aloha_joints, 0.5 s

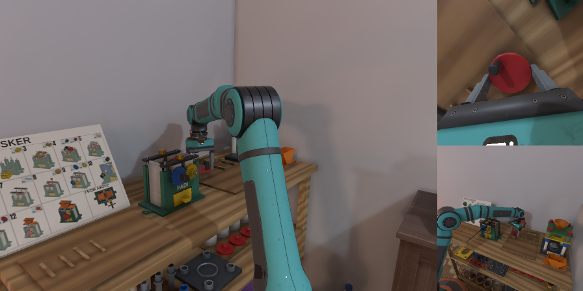R joints 29 20 84 -1 83 -5, 732 -376 45, -11 5 -99, 41 91 0, 84. Base. Camera -149 453 464, 66 -70 -26, -73 -69 0
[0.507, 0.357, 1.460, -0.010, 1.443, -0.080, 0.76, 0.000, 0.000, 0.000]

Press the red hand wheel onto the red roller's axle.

[0.507, 0.346, 1.432, -0.012, 1.475, -0.076, 0.67, 0.000, 0.000, 0.000]
